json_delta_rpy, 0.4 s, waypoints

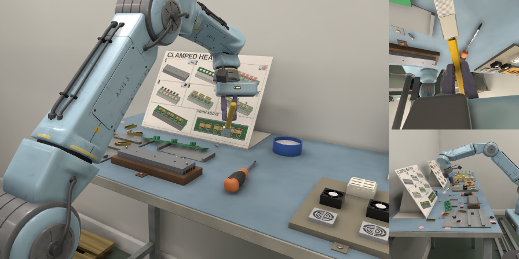R 607 -21 123, -29 -21 -93, 56 -83 1, 13. Base. Camera -153 -412 335, 81 52 -28, 55 -84 2

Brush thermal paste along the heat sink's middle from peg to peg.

{"arm": {"position": {"x": -71.4, "y": 76.8, "z": 12.2}, "rotation": {"roll": -5.1, "pitch": 7.8, "yaw": 24.9}, "grip": 0.10}, "base": {"forward": 0.0, "left": -0.1, "turn_left": 0.0}}
